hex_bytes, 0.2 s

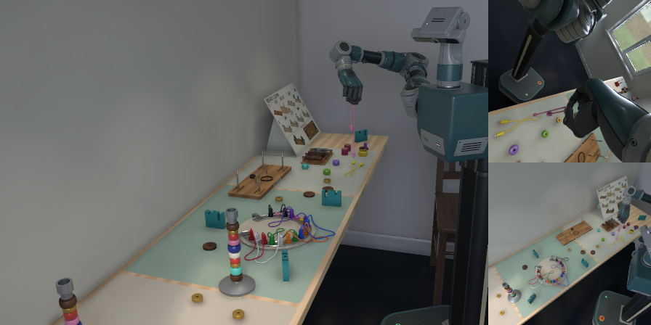R 395 420 1881, -10 99 -3, 32 1 -95, 0, tips 18 40 107, 19 50 108, 7 46 62, -11 43 55, -22 42 50. Base. Camera 699, -2 32 95, 100 6 0

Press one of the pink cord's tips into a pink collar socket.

7D982E7FC80681B82AFFF800800800800800800800800800800800800800800800800800800
